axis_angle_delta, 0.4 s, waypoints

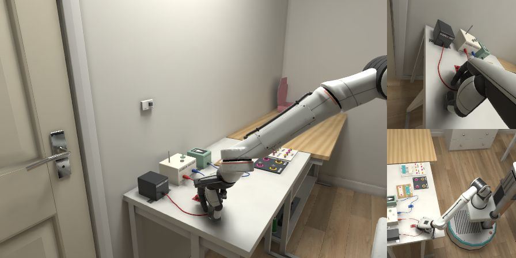R 642 257 -2, 0 1 -100, 87 -49 0, 8, tips 25 45 154, 25 88 156, 9 62 105, -14 57 94, -31 55 85. Base. Camera 209 851 528, 62 -74 -28, -77 -64 -2

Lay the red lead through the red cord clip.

position: 0.0 0.0 -0.1; rotation: -0.03 0.31 0.95 0.5; gripper: 0.1; thumb: 0.0 0.3 0.0; index: 0.1 -0.8 0.0; middle: 0.0 -0.1 0.0; ring: 0.0 0.1 -0.1; little: 0.1 0.0 0.0
base: 0.0 0.1 0.0
